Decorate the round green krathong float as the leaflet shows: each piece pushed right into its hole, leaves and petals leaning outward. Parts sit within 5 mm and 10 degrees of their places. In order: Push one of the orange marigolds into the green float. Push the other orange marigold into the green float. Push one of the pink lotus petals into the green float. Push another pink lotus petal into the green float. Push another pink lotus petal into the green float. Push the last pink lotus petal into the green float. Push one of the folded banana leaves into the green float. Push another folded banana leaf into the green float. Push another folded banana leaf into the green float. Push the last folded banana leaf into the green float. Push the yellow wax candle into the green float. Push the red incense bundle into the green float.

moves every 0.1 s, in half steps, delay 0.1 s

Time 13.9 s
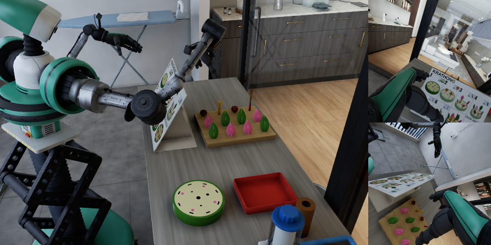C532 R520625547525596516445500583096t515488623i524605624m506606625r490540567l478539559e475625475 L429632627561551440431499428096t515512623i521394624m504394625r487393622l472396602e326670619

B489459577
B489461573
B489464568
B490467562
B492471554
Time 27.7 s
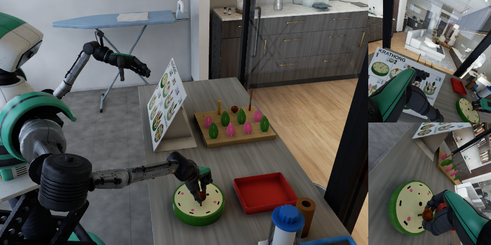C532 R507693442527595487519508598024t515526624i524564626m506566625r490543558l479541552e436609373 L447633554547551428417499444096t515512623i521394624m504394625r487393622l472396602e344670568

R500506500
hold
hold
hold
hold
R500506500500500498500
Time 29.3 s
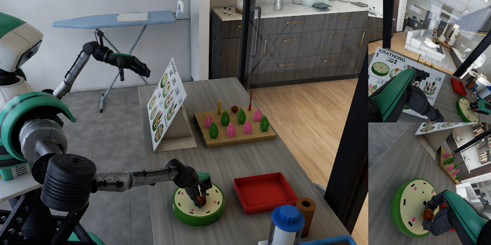C532 R507699441528595487520508598024t515525624i524564626m506566625r490543558l479541552e438610374 L447633554547551428417499444096t515512623i521394624m504394625r487393622l472396602e344670568

R500500500t501502500i500499500m500499500
R500496500t500499500i500501500m500501500
Rt500499500i500502500m500502500
R500494500t500498500i500502500m500502500
R500490500t500498500i500503500m500503500
R500486500t500495500i500507500m500506500r500499501l500499501
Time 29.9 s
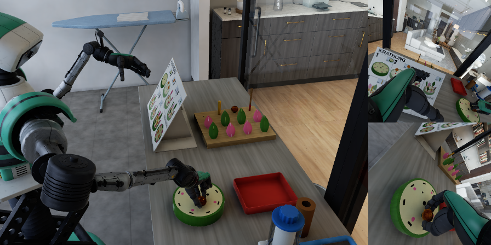C532 R507698441528595487519508598029t515523625i524566626m506568626r490543558l479541552e438610374 L447633554547551428417499444096t515512623i521394624m504394625r487393622l472396602e344670568

R502472498t500490500i500513500m500511500r500500503l500500503
R508458498t500488500i500514500m500513500r500498506
R532450500502506498500t500492500l500499503
R562446500502510496500l500499503
R584452501502512494500r500500502
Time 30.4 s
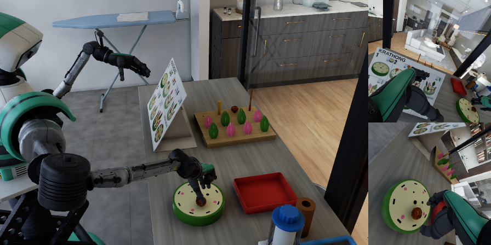C532 R514687441529595486523507597055t515511625i524582626m506582626r490540564l478540556e437610374 L447632554547551429417499444096t515512623i521394624m504394625r487393622l472396602e344670568

R596458500502514492500m501500500r500500502
R600464500502516492500l500500502
R600468500502516492500
R600472500500514492500
R598476498500512492500l500499501
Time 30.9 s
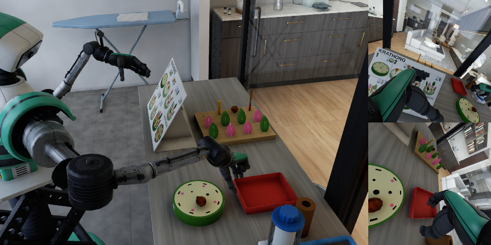C532 R542677441532593484536503593056t515511625i524582626m507582626r490540566l478540559e449618382 L447633554547551429417499444096t515512623i521394624m504394625r487393622l472396602e344670568

R586482499500510492500
R568488498498508494500
R538494500l501500500
R512498501
R500498500500500498500
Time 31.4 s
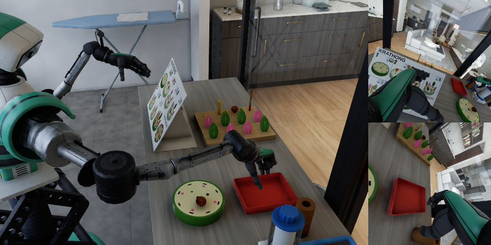C532 R557675441534592482542502591056t515511625i524582626m507582626r490540566l479539560e457623391 L447633554547551429417499444096t515512623i521394624m504394625r487393622l472396602e344670568

hold
hold
B503500507
B508500519
B515499531
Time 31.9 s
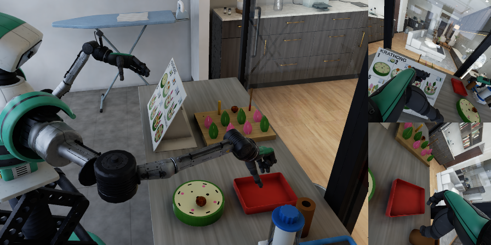C532 R558674446536592483539501592056t515511625i524582626m507582626r490540566l479539559e460623395 L446632557549552430419499442096t515512623i521394624m504394625r487393622l472396602e343670568

R504502504 B520499543
B525500554
B529500563
B532500569
B533500573
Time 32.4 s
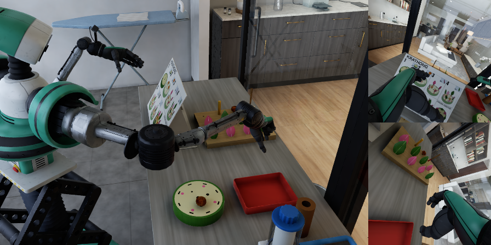C532 R569675500538592491519502598056t515511625i524582626m507582626r490540566l479539559e484623429 L436632585563551442433499426096t515512623i521394624m504394625r487393622l472396602e333670574

B534500575
B534500575
B533501571
B530500565
B526500557
